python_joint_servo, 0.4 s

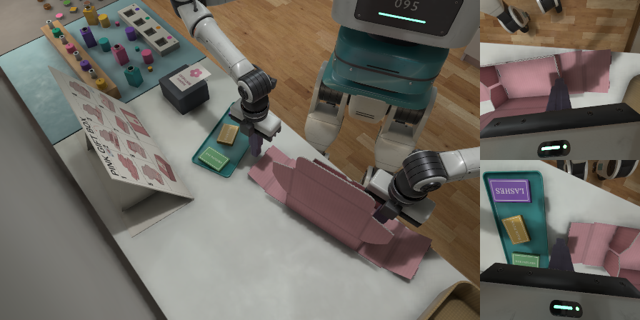R joints 80 61 -98 119 -103 78 -104, 377 -260 39, 0 0 -100, 27 96 0, 0. L joints 83 28 -94 89 -93 79 -135, 483 92 64, -2 -9 -100, 27 96 -9, 0. Torso joints 354. Base. Camera 932 -30 910, -49 -25 -84, -39 92 -5
right.servo_j([1.393, 1.066, -1.712, 2.082, -1.795, 1.356, -1.819])
right.gripper.move(0.000)
left.servo_j([1.441, 0.486, -1.632, 1.552, -1.619, 1.377, -2.348])
left.gripper.move(0.000)
torso.move(0.354)
base.move(0.000, 0.000, 0.000)

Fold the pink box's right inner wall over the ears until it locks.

right.servo_j([1.403, 1.032, -1.755, 2.063, -1.805, 1.306, -1.799])
left.servo_j([1.434, 0.484, -1.639, 1.547, -1.618, 1.376, -2.352])
torso.move(0.352)
